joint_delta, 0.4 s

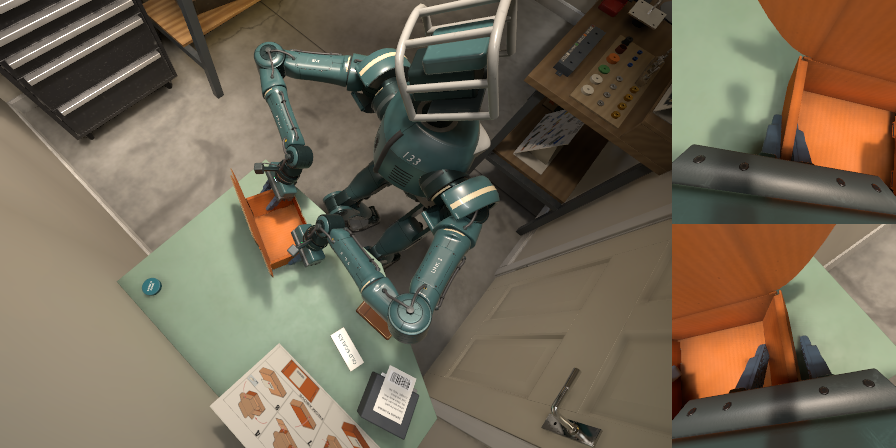R joints 88 37 -98 122 50 -81 92, 464 -99 40, 55 2 -83, -2 -100 -3, 45. L joints 100 34 -114 121 53 -70 96, 468 103 24, 55 -2 -84, -3 -100 0, 9. Torso joints 286. Base. Camera 517 336 981, -22 -27 -94, -90 43 8

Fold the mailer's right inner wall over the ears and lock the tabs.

R514507483500507500490490 L485493480494465512522498 T499 B500500500
